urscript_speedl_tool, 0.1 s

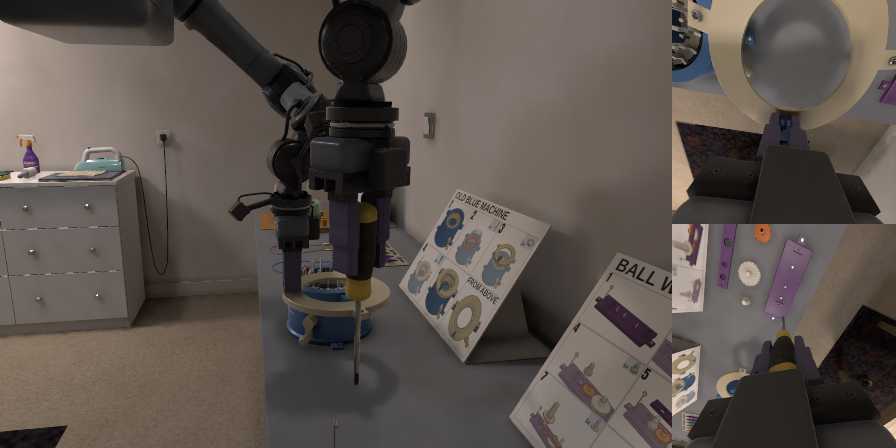R 25 152 492, 0 100 0, -74 0 -67, 30. L -74 295 808, 0 100 0, 17 0 -99, 15. Base. Camera 473, 0 23 97, 100 -1 0

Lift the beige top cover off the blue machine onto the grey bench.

speedl(in_tool([0.000, 0.000, 0.000, 0.00, 0.00, 0.00]), a=5) # right
rq_move(255) # right
speedl(in_tool([-0.015, 0.154, 0.104, 0.00, 0.00, 0.00]), a=5) # left
rq_move(255) # left
set_base([0.000, 0.000, 0.00])
